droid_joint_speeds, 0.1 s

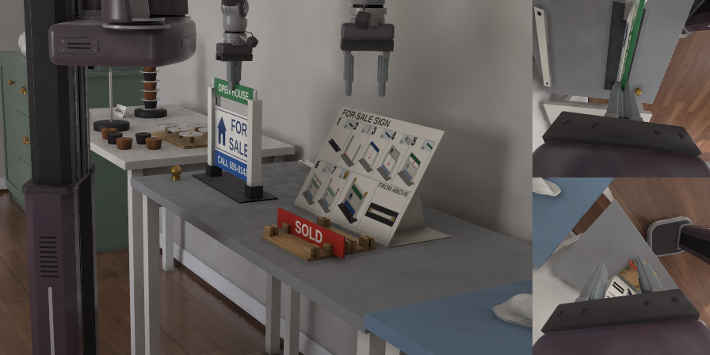R joints 9 22 49 60 0 48 -99, 504 -258 404, 1 0 -100, -100 0 -1, 51. L joints 69 39 36 77 0 28 48, 208 579 301, -1 -1 -100, -89 -46 1, 4. Torso joints 934. Base. Camera 348 -1844 602, -2 97 -23, 100 2 2

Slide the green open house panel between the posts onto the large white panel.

[0.00, 0.00, 0.00, 0.00, 0.00, 0.00, 0.00, 0.45, 0.00, 0.19, 0.03, -0.11, 0.00, -0.11, 0.00, 1.00, 0.000, 0.000, 0.000, 0.00]
